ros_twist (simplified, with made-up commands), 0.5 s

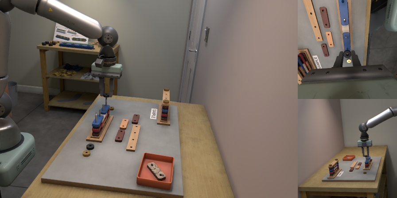R 157 -390 137, 0 0 -100, 2 100 0, 25. Base. Camera -752 -579 501, 93 2 -38, 5 -99 8

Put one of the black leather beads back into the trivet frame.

twist: {linear: {x: -0.001, y: 0.000, z: -0.015}, angular: {x: 0.00, y: 0.00, z: 0.00}}
gripper: {position: 0.023}
cmd_vel: {linear: {x: 0.000, y: 0.000}, angular: {z: 0.000}}
